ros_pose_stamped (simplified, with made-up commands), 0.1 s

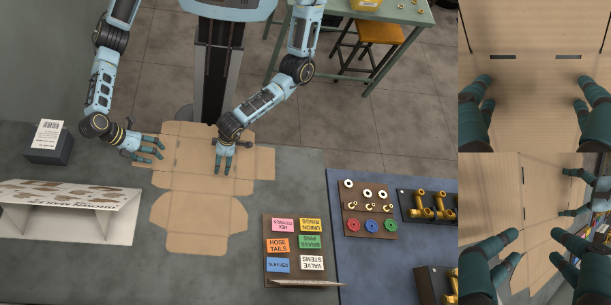R 486 -187 100, -1 71 -71, 0 71 71, 39, tips 19 -27 131, 19 28 131, -19 28 131, -19 -27 131. L 429 49 15, 0 0 -100, 100 -2 0, 109, tips 19 62 131, 19 -63 131, -19 -63 131, -19 63 131. Base. Camera 946 -26 1062, -45 8 -89, -5 99 12
right_pose: {position: {x: 0.4861, y: -0.1869, z: 0.1000}, orientation: {x: 0.001, y: -0.924, z: -0.383, w: 0.004}}
right_gripper: {position: 0.0392}
right_thumb: {thumb_x: 0.0186, thumb_y: -0.0275, thumb_z: 0.1310}
right_index: {index_x: 0.0186, index_y: 0.0279, index_z: 0.1310}
right_middle: {middle_x: -0.0186, middle_y: 0.0279, middle_z: 0.1310}
right_ring: {ring_x: -0.0186, ring_y: -0.0274, ring_z: 0.1312}
left_pose: {position: {x: 0.4294, y: 0.0487, z: 0.0154}, orientation: {x: 0.716, y: 0.698, z: 0.000, w: 0.000}}
left_gripper: {position: 0.1088}
left_thumb: {thumb_x: 0.0186, thumb_y: 0.0621, thumb_z: 0.1309}
left_index: {index_x: 0.0186, index_y: -0.0630, index_z: 0.1311}
left_middle: {middle_x: -0.0186, middle_y: -0.0629, middle_z: 0.1308}
left_ring: {ring_x: -0.0186, ring_y: 0.0628, ring_z: 0.1306}
base: {forward: 0.0000, left: 0.0000, turn_left: 0.000}

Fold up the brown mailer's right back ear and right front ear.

right_pose: {position: {x: 0.4857, y: -0.1868, z: 0.0881}, orientation: {x: 0.001, y: -0.924, z: -0.383, w: 0.004}}
right_thumb: {thumb_x: 0.0186, thumb_y: -0.0277, thumb_z: 0.1311}
right_index: {index_x: 0.0186, index_y: 0.0278, index_z: 0.1313}
right_middle: {middle_x: -0.0186, middle_y: 0.0277, middle_z: 0.1313}
right_ring: {ring_x: -0.0186, ring_y: -0.0278, ring_z: 0.1313}
left_pose: {position: {x: 0.4144, y: 0.0521, z: 0.0138}, orientation: {x: 0.713, y: 0.701, z: 0.000, w: 0.000}}
left_gripper: {position: 0.1068}
left_thumb: {thumb_x: 0.0186, thumb_y: 0.0607, thumb_z: 0.1312}
left_index: {index_x: 0.0186, index_y: -0.0628, index_z: 0.1313}
left_middle: {middle_x: -0.0186, middle_y: -0.0636, middle_z: 0.1307}
left_ring: {ring_x: -0.0186, ring_y: 0.0628, ring_z: 0.1316}
